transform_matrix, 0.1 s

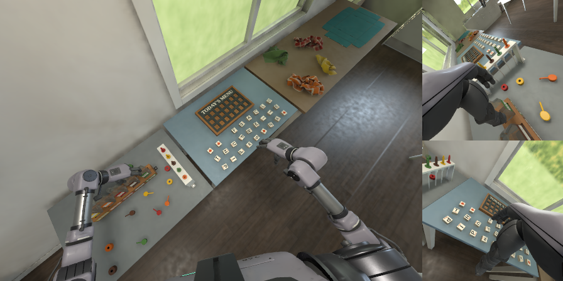R 350 -330 1092, 0 0 -100, 91 42 0, 96, tips 15 -12 123, 26 105 124, 5 106 125, -16 106 122, -40 102 103. L 396 389 992, 0 0 -100, -32 95 0, 70, tips 15 -4 124, 24 -89 126, 5 -89 126, -11 -40 66, -27 -38 59. Base. Camera 215 -11 1789, 36 -7 -93, -20 -98 0
right matrix: -0.422 0.907 -0.001 0.350 0.907 0.422 -0.001 -0.330 -0.001 -0.001 -1.000 1.092; gripper: 0.096; thumb: 0.015 -0.012 0.123; index: 0.026 0.105 0.124; middle: 0.005 0.106 0.125; ring: -0.016 0.106 0.122; little: -0.040 0.102 0.103
left matrix: -0.946 -0.325 -0.001 0.396 -0.325 0.946 -0.005 0.389 0.002 -0.004 -1.000 0.992; gripper: 0.070; thumb: 0.015 -0.004 0.124; index: 0.024 -0.089 0.126; middle: 0.005 -0.089 0.126; ring: -0.011 -0.040 0.066; little: -0.027 -0.038 0.059
base: 0.000 0.000 0.000

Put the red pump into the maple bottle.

right matrix: -0.422 0.907 0.000 0.350 0.907 0.422 -0.001 -0.330 0.000 0.000 -1.000 1.092
left matrix: -0.946 -0.325 -0.001 0.396 -0.325 0.946 -0.004 0.390 0.002 -0.004 -1.000 0.992; gripper: 0.071; middle: 0.005 -0.090 0.126
base: -0.034 -0.037 0.000
